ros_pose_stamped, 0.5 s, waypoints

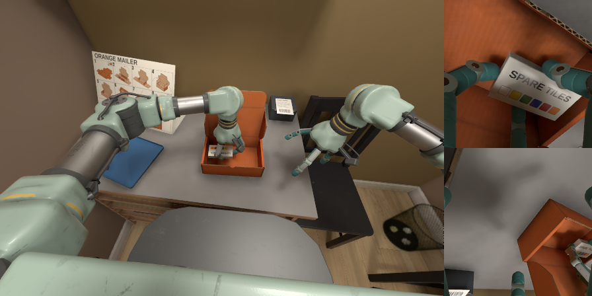R 458 -236 138, 3 28 -96, -3 96 28, 142, tips 0 -82 147, 71 41 147, -71 41 146. L 509 23 69, -1 0 -100, -88 48 1, 54, tips 0 37 146, 27 -15 145, -33 -18 146. Base. Head 5 52. Camera 102 5 614, 61 6 -79, 9 -100 0
right_pose: {position: {x: 0.4577, y: -0.2358, z: 0.1383}, orientation: {x: -0.013, y: 0.990, z: 0.142, w: 0.017}}
right_gripper: {position: 0.1421}
right_thumb: {thumb_x: 0.0000, thumb_y: -0.0815, thumb_z: 0.1465}
right_index: {index_x: 0.0708, index_y: 0.0412, index_z: 0.1467}
right_middle: {middle_x: -0.0708, middle_y: 0.0411, middle_z: 0.1465}
left_pose: {position: {x: 0.5086, y: 0.0229, z: 0.0688}, orientation: {x: 0.509, y: -0.861, z: -0.001, w: 0.003}}
left_gripper: {position: 0.0543}
left_thumb: {thumb_x: 0.0000, thumb_y: 0.0374, thumb_z: 0.1463}
left_index: {index_x: 0.0266, index_y: -0.0151, index_z: 0.1448}
left_middle: {middle_x: -0.0328, middle_y: -0.0182, middle_z: 0.1458}
base: {forward: 0.0000, left: 0.0000, turn_left: 0.000}
head: {pan: 0.088, tilt: 0.908}

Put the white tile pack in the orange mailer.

right_pose: {position: {x: 0.4577, y: -0.2359, z: 0.1386}, orientation: {x: -0.013, y: 0.990, z: 0.142, w: 0.017}}
right_thumb: {thumb_x: 0.0000, thumb_y: -0.0817, thumb_z: 0.1464}
right_index: {index_x: 0.0707, index_y: 0.0412, index_z: 0.1468}
right_middle: {middle_x: -0.0707, middle_y: 0.0411, middle_z: 0.1466}
left_pose: {position: {x: 0.5099, y: 0.0227, z: 0.0171}, orientation: {x: 0.508, y: -0.861, z: 0.002, w: 0.001}}
left_gripper: {position: 0.0388}
left_thumb: {thumb_x: -0.0010, thumb_y: 0.0241, thumb_z: 0.1423}
left_index: {index_x: 0.0250, index_y: -0.0131, index_z: 0.1441}
left_middle: {middle_x: -0.0192, middle_y: -0.0032, middle_z: 0.1400}
head: {pan: 0.090, tilt: 0.907}
